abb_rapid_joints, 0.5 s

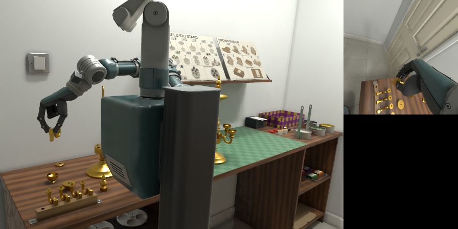R joints 112 20 -86 122 82 -60 58, 358 163 293, -3 10 -99, 59 81 6, 7, tips 15 36 123, 23 59 125, 6 58 125, -10 43 56, -22 42 51. Torso joints 678. Base. Camera -524 414 534, 75 -63 -21, -63 -77 5
MoveAbsJ [111.7,20.4,-86.3,122.4,82.4,-60.0,58.4], vmax, fine, tool0;
g_MoveTo 7.3;
Set_thumb [14.9,36.4,123.1];
Set_index [22.7,59.3,124.8];
Set_middle [5.7,58.2,124.5];
Set_ring [-10.0,43.3,55.8];
Set_little [-21.7,42.0,51.1];
Set_torso [678.1];
Set_base [0.0,0.0,0.0];

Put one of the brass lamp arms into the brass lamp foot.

MoveAbsJ [124.0,21.1,-83.1,122.4,88.6,-73.3,78.1], vmax, fine, tool0;
g_MoveTo 0.0;
Set_thumb [15.9,53.4,117.1];
Set_index [21.8,51.8,122.1];
Set_middle [5.6,49.7,120.7];
Set_ring [-10.1,43.6,55.6];
Set_little [-21.0,41.1,51.9];
Set_base [0.0,-0.1,0.0];
